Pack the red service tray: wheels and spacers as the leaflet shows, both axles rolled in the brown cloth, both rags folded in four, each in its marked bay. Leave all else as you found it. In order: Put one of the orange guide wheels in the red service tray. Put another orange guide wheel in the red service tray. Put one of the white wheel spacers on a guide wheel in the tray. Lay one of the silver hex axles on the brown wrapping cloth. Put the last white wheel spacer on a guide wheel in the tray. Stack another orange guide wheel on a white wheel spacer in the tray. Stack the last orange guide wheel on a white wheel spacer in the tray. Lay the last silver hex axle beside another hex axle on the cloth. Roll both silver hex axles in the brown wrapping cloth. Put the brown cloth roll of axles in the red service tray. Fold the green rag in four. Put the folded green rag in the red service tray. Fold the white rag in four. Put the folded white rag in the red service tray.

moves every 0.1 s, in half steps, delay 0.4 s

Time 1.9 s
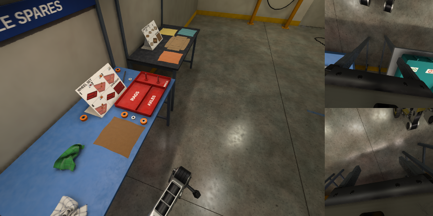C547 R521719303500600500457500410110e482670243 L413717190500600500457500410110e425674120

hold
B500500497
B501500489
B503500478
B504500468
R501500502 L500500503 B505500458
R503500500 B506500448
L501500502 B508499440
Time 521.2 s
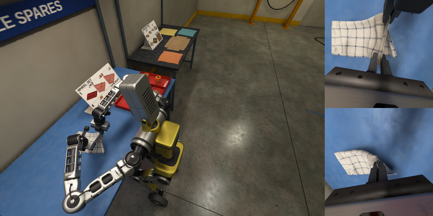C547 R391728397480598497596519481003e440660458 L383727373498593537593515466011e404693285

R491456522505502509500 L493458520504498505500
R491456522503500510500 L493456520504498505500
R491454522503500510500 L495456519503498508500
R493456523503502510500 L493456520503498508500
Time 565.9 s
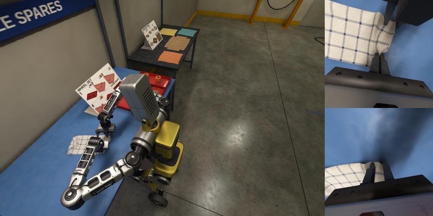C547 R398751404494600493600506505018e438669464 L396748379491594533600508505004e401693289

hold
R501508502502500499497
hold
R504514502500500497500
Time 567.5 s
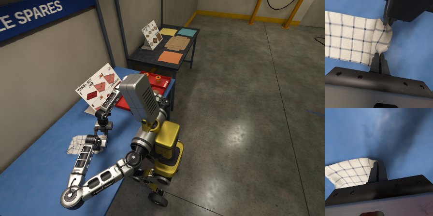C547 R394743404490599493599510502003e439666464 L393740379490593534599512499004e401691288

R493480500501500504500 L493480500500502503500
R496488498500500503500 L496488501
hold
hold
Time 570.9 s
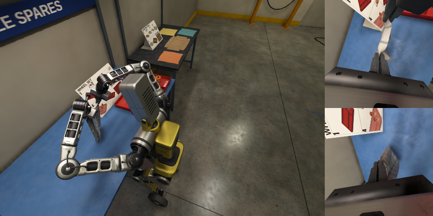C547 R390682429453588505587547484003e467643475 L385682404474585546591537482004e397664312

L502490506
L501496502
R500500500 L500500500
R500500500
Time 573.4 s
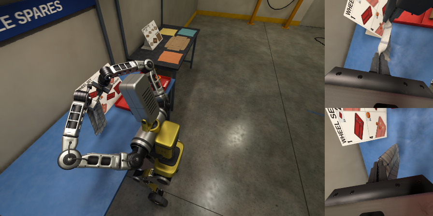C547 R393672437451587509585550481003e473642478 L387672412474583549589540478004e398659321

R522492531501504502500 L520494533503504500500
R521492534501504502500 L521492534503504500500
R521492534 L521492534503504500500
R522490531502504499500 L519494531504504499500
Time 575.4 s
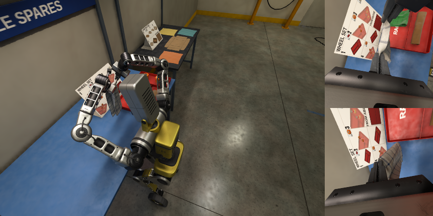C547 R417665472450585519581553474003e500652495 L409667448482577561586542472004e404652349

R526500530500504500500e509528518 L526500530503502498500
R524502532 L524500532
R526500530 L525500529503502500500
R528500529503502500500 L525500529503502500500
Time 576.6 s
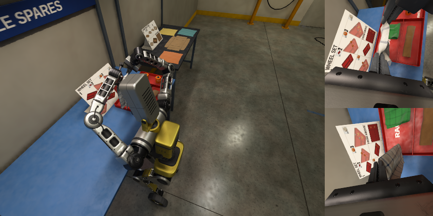C547 R434665491450584522579554472003e512666503 L425667467488575565586541470004e413651367

R526506528 L525506526504502499500
R527510525 L524510524502502499500
R526514523 L526514523500502497500
R521514517 L521514517
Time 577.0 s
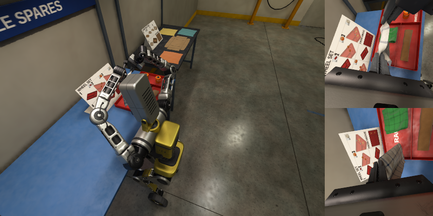C547 R440665498451584524579555471003e515670505 L432667474489574566586541469004e418651373

R513512510500502497500 L513510510
R506506505
hold
hold
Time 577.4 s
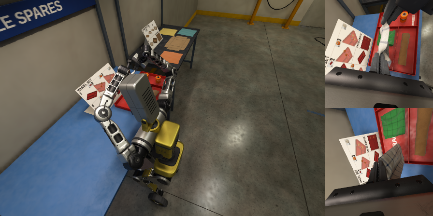C547 R446667504451584524579555471003e518676506 L437669480491573568586540468004e421652378

L502500499
hold
hold
hold
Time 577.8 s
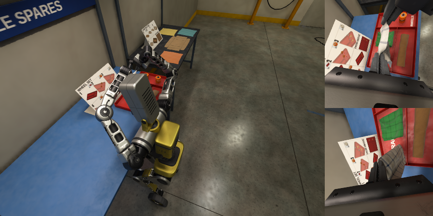C547 R448669505452584524579554471003e519677506 L439671481491573568586540468004e422653379

hold
hold
hold
hold
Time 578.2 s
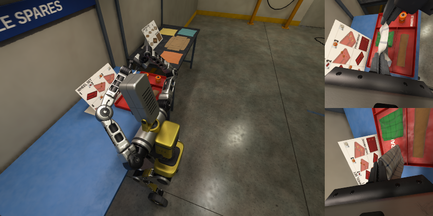C547 R448669505452584524579554471003e519677506 L439671481491573568586540468004e422653379

hold
hold
hold
hold
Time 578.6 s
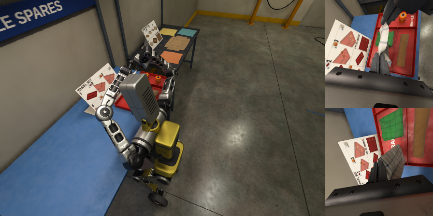C547 R448669505452584524579554471003e519677506 L439671481491573568586540468004e422653379

hold
hold
hold
hold
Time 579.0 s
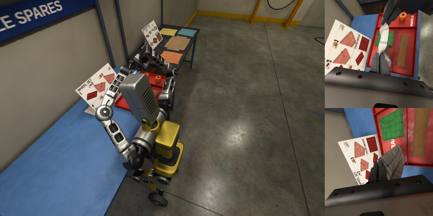C547 R448669505452584524579554471003e519677506 L439671481491573568586540468004e422653379

hold
hold
hold
hold
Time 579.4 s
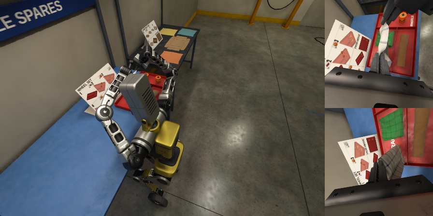C547 R448669505452584524579554471003e519677506 L439671481491573568586540468004e422653379

hold
hold
hold
hold
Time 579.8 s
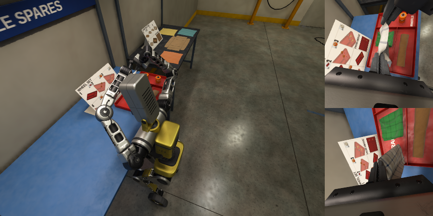C547 R448669505452584524579554471003e519677506 L439671481491573568586540468004e422653379

R501508502 L501506502
R501516502 L504514502
R504524502 L504524502502500499500
R505528504 L504528502
R504528505499500498500 L502530503
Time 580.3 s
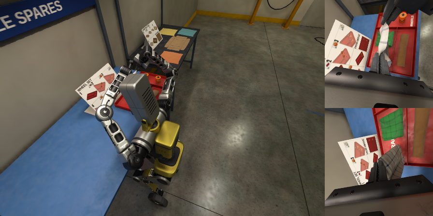C547 R448669505452584524579554471003e519677506 L439671481491573568586540468004e422653379

R501528504 L501530504499502498500
R498528504498500497500 L498530504
R495530504 L495528504
R491528505500500497500 L492528503502500499500e492506496
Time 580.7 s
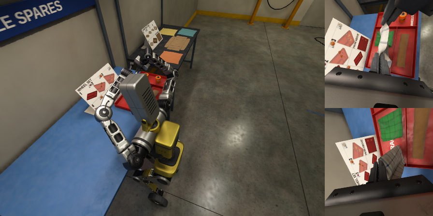C547 R449674506452584525579554471003e521681507 L440675482491573568586540469004e420654379

R489526506500500497500 L490528503
R486526505 L485526504
R483526508499500498500 L482524506
R482524509498500497500 L480524507
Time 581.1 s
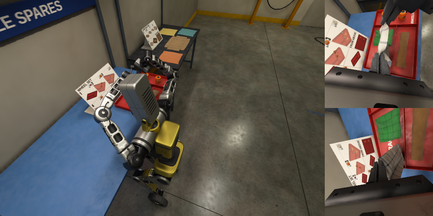C547 R448680507453585523580552470003e522685507 L439682483492573568586539468004e418656379

R480522507 L480522507500500503500
R480522507499500498500 L480522507
R479522509499500498500 L478522507
R476522508500500497500 L478522507
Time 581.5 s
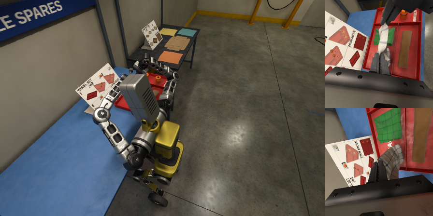C547 R445686508455586523581550470003e522687508 L437688484493573568586539468004e416659379

R478520507500500497500 L478520507501500502500
R479520509499500498500 L478520507
R479520509 L478520507
R479522509499500498500 L478520507
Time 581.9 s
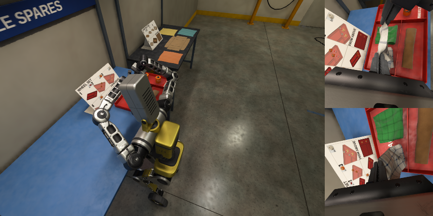C547 R441691510456587522582548469003e521687508 L432693486492573568586540468004e415662380

R479520509 L479520509501500502500
R478520507 L479522509
R476520508499500498500 L478522507
R477522510 L476520508
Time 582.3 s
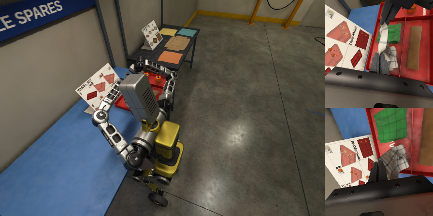C547 R436695511458588521583547469003e519686508 L427698487491572569586540468004e413665380

R479522509 L476520508
R479522509498500501500 L479520509500500503500
R479520509 L478520507
R479520509 L479520509
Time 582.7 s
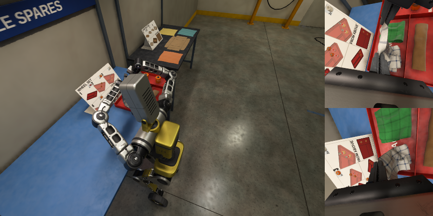C547 R431700513459589520583546469003e517685509 L423702489491572569586541469004e411668381

R476520508499498498500 L478520507
R476520508 L478522507
R479520509 L478520507501500502500
R479520509 L480520507500500503500
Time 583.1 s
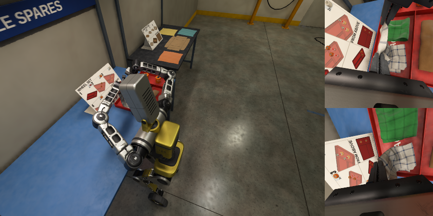C547 R426705515459589519583546469003e515685509 L417707491490572569585542469004e410671382

R479520509 L479520509
R479522509499500498500 L477522510
R479520509 L478520507
R482516506 L484516505501500502500
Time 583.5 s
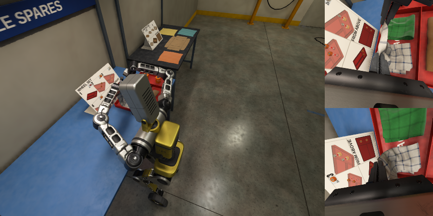C547 R421709517459589518584545469003e512684509 L412711493490572569585542469004e410675383

R488510504 L488510504
L494504502
R498502501
R500500500
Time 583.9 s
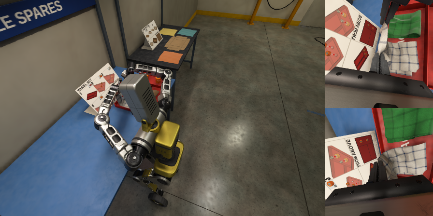C547 R416714519460590517584544469003e508683509 L408716495489572569585543469004e410679385

hold
hold
hold
hold
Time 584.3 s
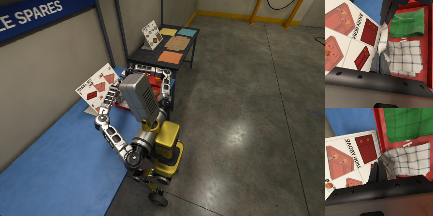C547 R415715519460590518584544469003e507683509 L406717495489571569584544469004e410680385

L499498498
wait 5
R506506498496500495500 L506506498498500497500
R513512497494500492500 L512512496495500494500
R518518494493500488500 L518518494493500490500
R522522493495500484500 L522520493493500488500
R524522492495500484500e499492498 L524522492495498486500
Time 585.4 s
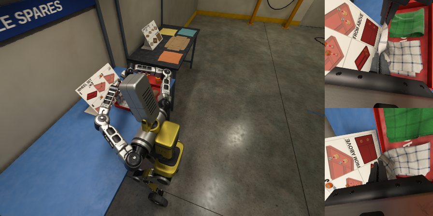C547 R415715519460590517584544469003e507683509 L406717495489572569585543469004e410680385

R524522492493500485500 L524520492493498488500
R523520490493500485500 L523520490492500486500
R523522490494500482500 L523520490493502485500
R522522493495500484500 L521520491493500485500
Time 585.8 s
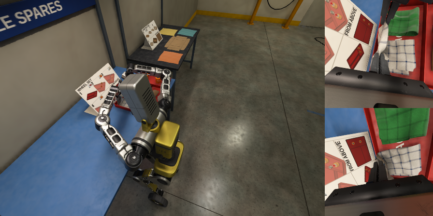C547 R419719518469594513588534467003e507683510 L410721494494575565588535467004e410681386

R522522493495500484500 L522518493493500485500
R522522493494500482500 L524518492492500486500
R521520491494500482500 L521520491492500486500
R521522491493500485500 L520520493495500486500
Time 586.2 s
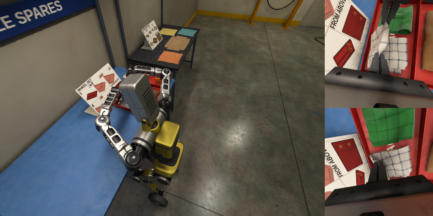C547 R424724516480598509592521466003e506682509 L415726492502579562591524466004e409684386

R521524491493500485500 L520520493495500486500
R520524493495500484500 L518520491495500486500
R518524494495500484500 L520522493495500486500
R518524494493500485500 L520524493493500488500
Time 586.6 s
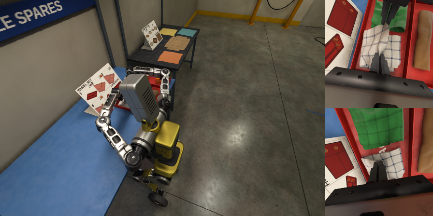C547 R429728514493600504593508465003e505682510 L420730490511581557593512465004e409687387

R518524494495500486500 L518522494493500488500
R515520493497500490500 L514518495494500489500
R509514495497500492500 L509512495497500492500
R504506499
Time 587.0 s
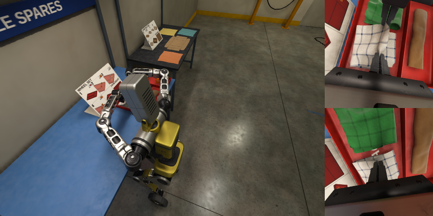C547 R433734512504600500594496465003e503683510 L424735489519582554594501465004e409690387

L502502499
hold
L500500500
hold
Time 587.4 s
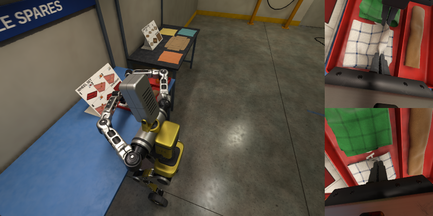C547 R436738511512599497593488465003e502684510 L427738488524583551594494465004e409693387

R502500499502500499500
R503504498 L502502499
R506508498500498497500 L506506498
R509512498500498497500 L509510495
R512514496500500497500 L509512495
R512514496 L509514495502500499500
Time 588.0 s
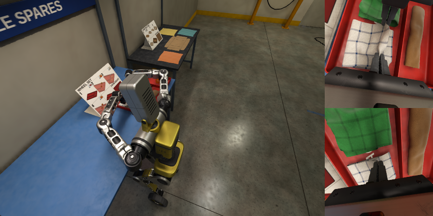C547 R436738511512599497593488465003e502684510 L427738488524583551594494465004e409693387

R510514497500500497500 L511514494
R510516497 L511514494
R510516497499500498500 L510514497
R509512498 L507512500
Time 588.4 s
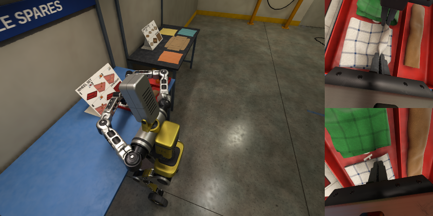C547 R438740511513599498593487466003e503685510 L429740487524583551594494465004e409694387

R504508499 L504508499
R502506499 L502504499
hold
hold
